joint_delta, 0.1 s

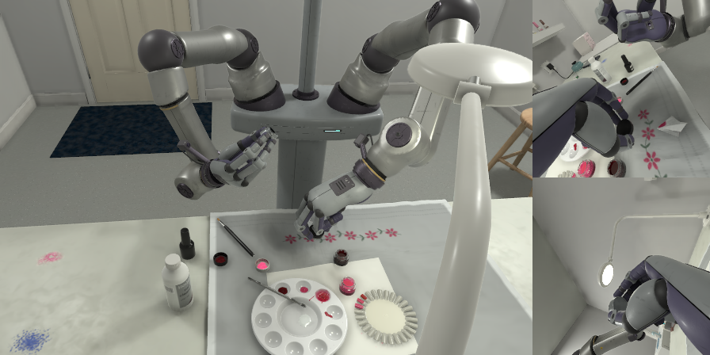R joints 15 62 117 -79 -109 100, 515 -116 972, -22 74 64, 98 17 13, 22, tips 18 30 137, 24 68 138, 5 69 138, -11 27 70. L joints -3 55 89 -136 -30 80, 592 -1 806, -6 -12 -99, -40 91 -9, 27, tips 17 -28 137, 24 -72 138, 6 -72 138, -11 -29 75. Camera 1174 -88 1372, -80 -3 -60, -4 100 1

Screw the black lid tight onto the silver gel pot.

R500500500500500500485t501532488i498483494m500483492r500500500 L513470561633501441485t500495499i500502499m500503499r500500501
